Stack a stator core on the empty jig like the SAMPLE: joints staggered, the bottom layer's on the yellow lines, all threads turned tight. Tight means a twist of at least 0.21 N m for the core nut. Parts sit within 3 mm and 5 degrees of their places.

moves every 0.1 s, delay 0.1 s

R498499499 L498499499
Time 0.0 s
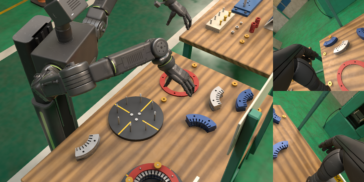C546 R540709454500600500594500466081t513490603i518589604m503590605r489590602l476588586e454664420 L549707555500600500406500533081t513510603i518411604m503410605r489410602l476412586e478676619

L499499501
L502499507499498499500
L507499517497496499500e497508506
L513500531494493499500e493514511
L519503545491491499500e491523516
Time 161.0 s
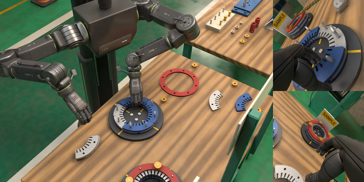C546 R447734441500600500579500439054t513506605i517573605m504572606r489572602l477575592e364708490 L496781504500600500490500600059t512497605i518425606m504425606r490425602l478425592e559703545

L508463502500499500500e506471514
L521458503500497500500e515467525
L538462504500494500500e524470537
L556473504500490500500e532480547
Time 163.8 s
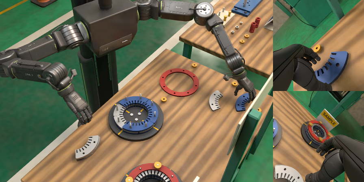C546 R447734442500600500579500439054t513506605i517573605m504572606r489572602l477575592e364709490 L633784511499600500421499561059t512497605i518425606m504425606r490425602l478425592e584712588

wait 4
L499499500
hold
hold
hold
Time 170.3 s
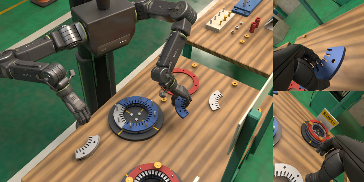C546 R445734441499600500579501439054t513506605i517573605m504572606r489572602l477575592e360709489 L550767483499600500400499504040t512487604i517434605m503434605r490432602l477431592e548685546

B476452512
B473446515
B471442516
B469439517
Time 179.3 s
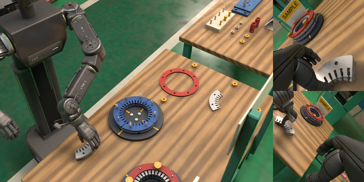C546 R380734423500600500587500451054t513506605i517573605m504572606r489572602l477575592e291708459 L447780437500600500420500560054t512494605i517427606m503427605r490427602l477426592e451718522

L500514502e496520501
L500511502e496516500
hold
hold
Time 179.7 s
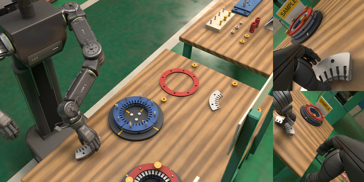C546 R380734423500600500587500451054t513506605i517573605m504572606r489572602l477575592e291708459 L447785437500600500419500558054t512494605i517427606m503427605r490427602l477426592e450724523

L500500502
L500500502
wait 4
L500499502
hold
hold
Lt500498500i500501500m500503500r500502500l500502500
Lt500496500i500504500m500505500r500505500l500504500
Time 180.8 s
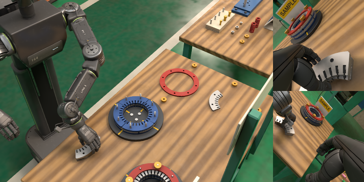C546 R380734423500600500587500451054t513506605i517573605m504572606r489572602l477575592e291708459 L447786437500600500419500558054t512494605i517427606m503427605r490427602l477426592e450725523

Lt500496500m500505500l500504500
Lt500496500i500504500m500505500r500505500l500504500
Lt500496500i500504500m500505500r500505500l500504500
Lt500496500i500505500m500501500r500505500l500504500
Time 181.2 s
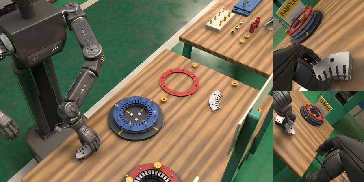C546 R380734423500600500587500451054t513506605i517573605m504572606r489572602l477575592e291708459 L447786437500600500419500558045t513490605i517431606m503433605r490432602l477431592e450725523

L500499502t500501500i500505500m500499500r500505500l500504500
Lt500496499i500502499m500502499l500504500
Lt501484498i500507499m500505499r500502499
Lt502474494i500511498m500508498r500503499
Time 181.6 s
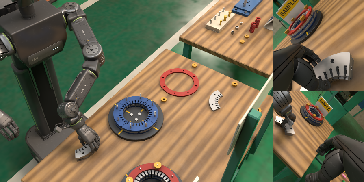C546 R380734423500600500587500451054t513506605i517573605m504572606r489572602l477575592e291708459 L447786437500600500419500558043t513490605i517435606m503433605r490437603l477436592e450725523

L500498502t502472493i500513498
L498491503500504500500t502472493i500515497m501509498l500501500e505501503
L496481505500509500500t501473493l500502500e513499507
L492465508500519500500r500504499
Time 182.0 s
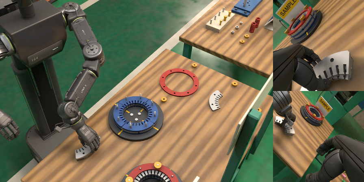C546 R380734423500600500587500451054t513506605i517573605m504572606r489572602l477575592e291708459 L447785437500600500419500559039t514486604i518435605m503435605r489437602l477438592e451725523

L487452512500528500500
L483449514500537500500
L480455516500542500500
L479470517500546500500e529486522
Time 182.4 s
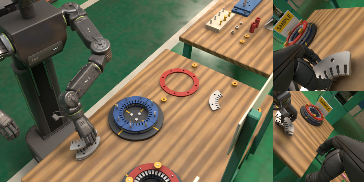C546 R380734423500600500587500451054t513506605i517573605m504572606r489572602l477575592e291709459 L443773440500600500437500578039t514487605i518435605m504435605r489437602l477439592e460721528

L478483518500547501500e525493521
L479492518500548501500e520500518
L479496518500547501500e516503516
L479498517499547501500e511505511
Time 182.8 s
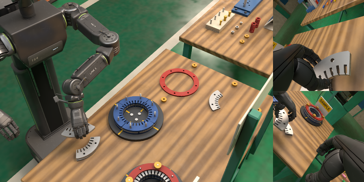C546 R380734423500600500587500451054t513506605i517573605m504572606r489572602l477575592e291708459 L437767444500600501477500597039t513487605i518435605m504435605r489437602l477439592e469717535

L478498517499547501500
L479498516499545501500
L481498514499541500500
L485498511500532500500
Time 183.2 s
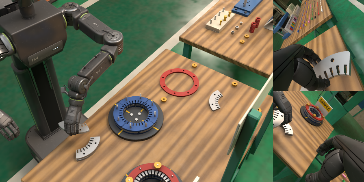C546 R380734423500600500587500451054t513506605i517573605m504572606r489572602l477575592e291709459 L430766450500600500535500594039t513487605i518435605m504435605r489437602l477439592e472719539

L489498508500523501500
L494498506500513501500
hold
hold
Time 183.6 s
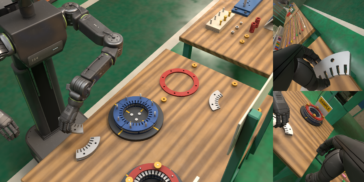C546 R380734423500600500587500451054t513506605i517573605m504572606r489572602l477575592e291709459 L426766453500600500560500580039t513487605i518435605m504435605r489437602l477439592e472722538

Lt500473492i499515497m500509498r501503500
hold
hold
B502503500
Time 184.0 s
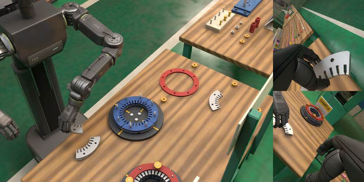C546 R380734423500600500587500451054t513506605i517573605m504572606r489572602l477575592e291708459 L426766453499600500563500578039t513486604i518435605m503435605r490437602l477439592e472722538

B506510500
B513521499
B519533499
B525543500
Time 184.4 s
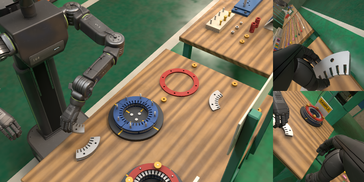C546 R383734423500600500587500451054t513506605i517573605m504572606r489572602l477575592e296708460 L429766454500600500563500578039t513486604i518435605m503435605r490437602l477439592e476722539

B529550500
B532554499
B533556499
B533556499
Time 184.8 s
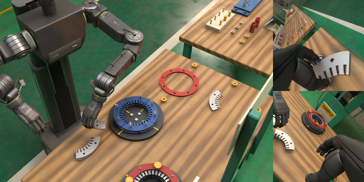C546 R407734429500600500587500451054t513506605i517573605m504572606r489572602l477575592e318708465 L453767460499600500563501578039t513486604i518435605m503435605r490437602l477439592e499723545

B531552499
B527546500
B523538500
B517529500
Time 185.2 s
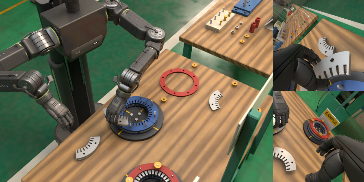C546 R432734435499600500587501451054t513506605i517573605m504572606r489572602l477575592e342709471 L477767465499600500563501578039t513486604i518435605m503435605r490437602l477439592e523722550

B510518499
hold
hold
hold
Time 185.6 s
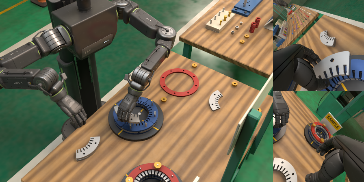C546 R441734438499600500587501451054t513506605i517573605m504572606r489572602l477575592e352709474 L487766468499600500563501578039t513486604i518435605m503435605r490437602l477439592e533722552

hold
hold
Lt499473493r501505499
hold
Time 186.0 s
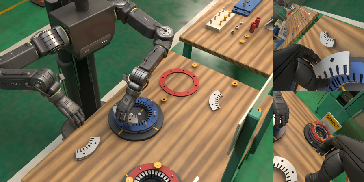C546 R439734437500600500587500451054t513506605i517573605m504572606r489572602l477575592e351708473 L485766467500600500563500578039t513486604i518435605m503435605r490437602l477439592e532722552

hold
hold
hold
hold
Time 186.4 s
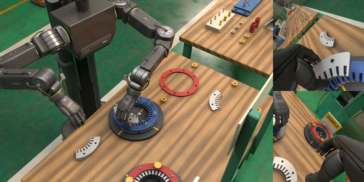C546 R440734437500600500587500451054t513506605i517573605m504572606r489572602l477575592e351709474 L486766467499600500563500578039t512487604i518435605m503435605r490437602l477439592e533722552

hold
L500499502t502472493
L499501502500499500500
L499503501
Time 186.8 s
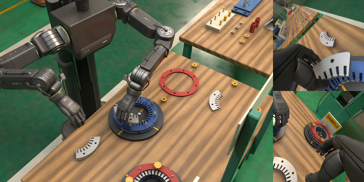C546 R440734437500600500587500451054t513506605i517573605m504572606r489572602l477575592e352708474 L486766467499600500563500578039t512487604i518435605m503435605r490437602l477439592e533722552

L499504501
L500504501500499500500
L500504502
L499504502500499500500
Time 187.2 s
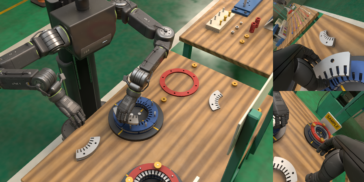C546 R440734437500600500587500451054t513506605i517573605m504572606r489572602l477575592e352709474 L486768467499600500562500578039t512487605i518435605m503435605r490437602l477439592e532723552

L499504502
L499505501
L500505501
L500505501
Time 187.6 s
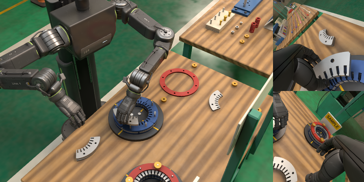C546 R440734437500600500587500451054t513506605i517573605m504572606r489572602l477575592e352708474 L486770467499600500562500579039t512487605i518435605m503435605r490437602l477439592e532724552

L500505502
L500505502
L500505502
L500506501
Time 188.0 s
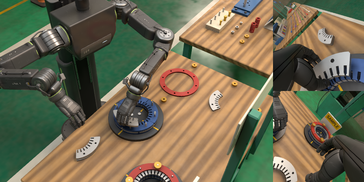C546 R440734437500600500587500451054t513506605i517573605m504572606r489572602l477575592e352708474 L486773467499600500562500579039t512487605i518435605m503435605r490437602l477439592e532726552

L499506501
L499506501
L499505502
L500505502
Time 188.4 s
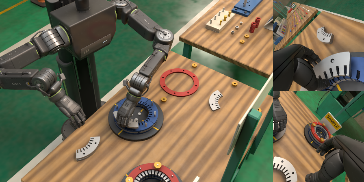C546 R440734437500600500587500451054t513506605i517573605m504572606r489572602l477575592e352708474 L486775467499600500562500579039t512487605i518435605m503435605r490437602l477439592e531727552

L500505502
L500505502
L500505502
L500504502t503472492m500510497r500504499
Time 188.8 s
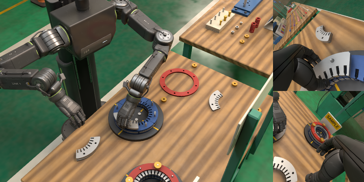C546 R440734437500600500587500451054t513506605i517573605m504572606r489572602l477575592e352708474 L486777467499600500562500579039t512487605i518435605m503435605r490437602l477439592e531728552

hold
hold
hold
R507507503500503500500 Lt501475494i499513498m500509498
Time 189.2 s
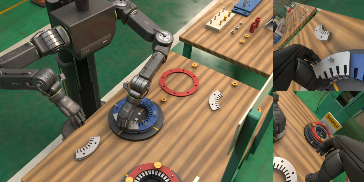C546 R440734437500600500587500451054t513506605i517573605m504572606r489572602l477575592e352708474 L486779467499600500562500579039t513487605i518435605m503435605r490437602l477439592e531729552

R515516503500506500500 L500499502t500489498i500506499m500504499r500502500
R520532503500508500500 Lt500501500i501500500m501500500r500499500
R520545503499508500500 L500498501t500501500i500499500m500499500l500499500
R514555503499506500500 L500492501t500501500i500498500m500498500r500498500l500498500
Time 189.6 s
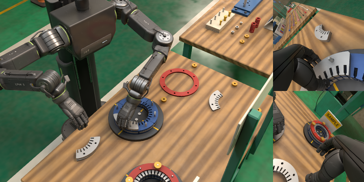C546 R443739437500600500584501446054t513506605i517573605m504572606r489572602l477575592e353707472 L486779467499600500562500579041t513488604i518434605m503435605r490436602l477439592e531729552

R508560503 L500483502t500501500i500498500m500498500r500498500l500497500
R503562503e504513496 L500469503t500503500i500497500m500496500r500496500l500495500e501494499
R500562502 L502457505500499500500t500507500i500494500m500494500r500492500l500488500e507476502
R499561502 L510448512500496500500t500505500i500496500m500496500e515467510
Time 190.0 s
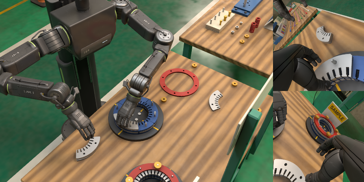C546 R447757437499600500582501442054t513506605i517573605m504572606r489572602l477575592e356708470 L486775467499600500562500579046t513490605i518432605m503432605r490434602l477436592e532728552

R499558502 L519443522500492500500t500502500
R500548502 L532442537500488500500
R500536503 L542441549500484500500
R500521503 L549441557500482500500
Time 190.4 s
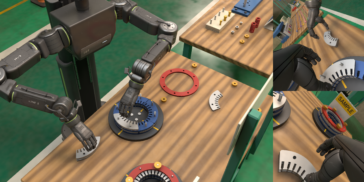C546 R447775437499600500582500442054t513506605i517573605m504572606r489572602l477575592e358711469 L489760471500600500557500582054t513495605i518428605m503428605r490427602l477426592e538717558

L552444562500480500500l500499500e532469566
L554452563501479500500
L554463563501479500500
L554477563501479501500
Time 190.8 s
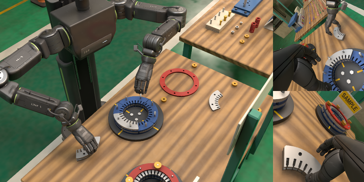C546 R447782438500600500582500442054t513506605i517573605m504572606r489572602l477575592e359712468 L507740490500600499537501593054t513494605i518428605m503428605r490427602l477425592e549707578

L555489563501479500500
L555496563501479500500e505501574
R500499501 L555499563501479500500e499501573
L555500563501479500500
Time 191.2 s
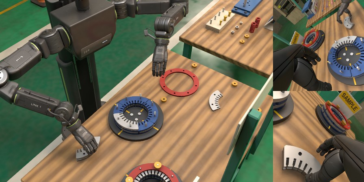C546 R447782438500600500582500442054t513506605i517573605m504572606r489572602l477575592e359712468 L525734510500600499515501599054t513494605i518428605m503428605r490427602l477425592e554706602

L555501563501479500500
L555501563501479500500
L555501563501479500500
L555501563501479500500
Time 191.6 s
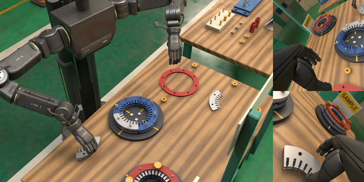C546 R447782438500600500582500442054t513506605i517573605m504572606r489572602l477575592e359712468 L542734530500600499491501600054t513494605i518428605m503428605r490427602l477425592e551707625

L554500563501479500500
L551500560501480500500
L546500554501482500500
L536501542501486500500
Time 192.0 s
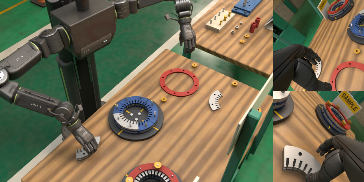C546 R447782438500600500582500442054t513506605i517573605m504572606r489572602l477575592e359712468 L560734549500600499469501595054t513494605i518428605m503428605r490427602l477425592e544710643

L526501530501490500500
L514500517
hold
L501499503500499499500
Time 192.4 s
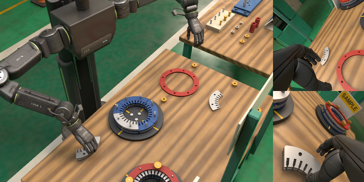C546 R447782438500600500582500442054t513506605i517573605m504572606r489572602l477575592e359712468 L569734560499600500457500590054t513494605i518428605m503428605r490427602l477425592e539710650

hold
hold
hold
hold
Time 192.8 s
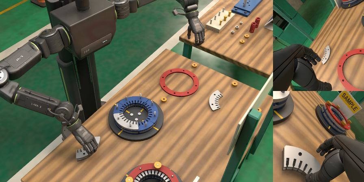C546 R447782438500600500582500442054t513506605i517573605m504572606r489572602l477575592e359712468 L570734561500600500456500590054t513494605i518428605m503428605r490427602l477425592e539710651

hold
L499500500
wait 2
R499502501500503500500
R499505501500506500500 L499499500
R499511502500506500500
R500514502500505499500
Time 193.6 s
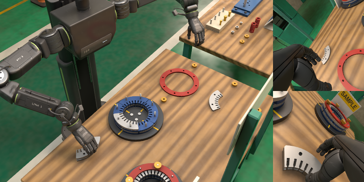C546 R447783438499600500579500439054t513506605i517573605m504572606r489572602l477575592e360712467 L570734561500600500456500590054t513494605i518428605m503428605r490427602l477425592e539710651

R500514501
R499511501
R499507500
hold
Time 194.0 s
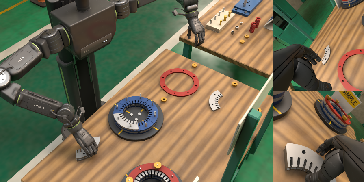C546 R447787438500600500577500437054t513506605i517573605m504572606r489572602l477575592e361713467 L570734561500600500456500590054t513494605i518428605m503428605r490427602l477425592e539710651

hold
L499500501
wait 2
Rt500505500i500496500m500495500r500495500l500496500
hold
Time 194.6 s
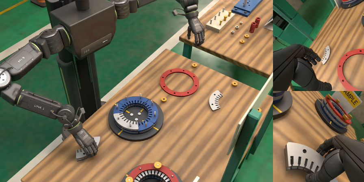C546 R447788438500600500577500437054t513506605i517572605m504572606r489572602l477574592e361713466 L570734561500600500456500590054t513494605i518428605m503428605r490427602l477425592e539710651

Ri500496500m500495500r500495500l500497500
Rt500504500i500495500m500494500r500495500l500496500
Rt500504500i500495500m500494500r500495500
Rt500504500i500495500m500499500r500495500l500497500
